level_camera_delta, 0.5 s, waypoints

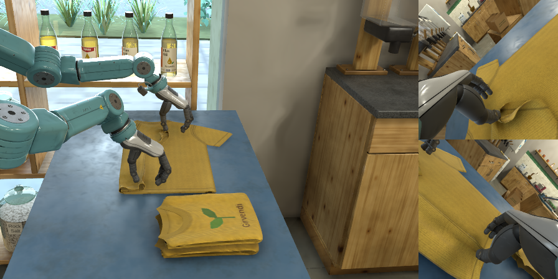R -129 587 940, -5 100 0, 99 5 11, 39, tips 15 20 124, 21 74 126, 4 74 125. L -82 589 1251, -5 100 -1, -99 -5 -12, 39, tips 15 -20 124, 21 -74 125, 4 -74 125. Base. Camera 1417, 2 45 89, 100 -5 0

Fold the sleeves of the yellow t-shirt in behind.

R531484485500499495501t500500500i500500500m500500500 L534485487501500495501t500500500i500500500m500501500 B500500500
